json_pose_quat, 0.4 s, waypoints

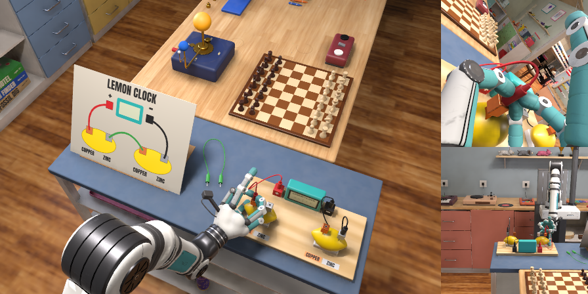R 698 -138 125, 95 -32 1, -32 -94 -6, 8, tips 0 -13 131, 89 -29 145, 7 9 131, -5 10 130, -89 -30 145. Base. Camera 189 -261 1008, 55 26 -79, 42 -91 0
{"arm": {"position": [0.698, -0.138, 0.125], "rotation": [0.097, 0.689, -0.135, 0.705], "gripper": 0.008, "thumb": [0.000, -0.013, 0.131], "index": [0.089, -0.029, 0.145], "middle": [0.007, 0.009, 0.131], "ring": [-0.005, 0.010, 0.130], "little": [-0.089, -0.030, 0.145]}, "base": [0.000, 0.000, 0.000]}

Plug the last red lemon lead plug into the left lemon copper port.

{"arm": {"position": [0.696, -0.139, 0.111], "rotation": [0.097, 0.691, -0.138, 0.703], "gripper": 0.000, "thumb": [0.000, -0.001, 0.121], "middle": [0.000, 0.000, 0.122], "ring": [0.000, 0.000, 0.122], "little": [-0.089, -0.029, 0.145]}}
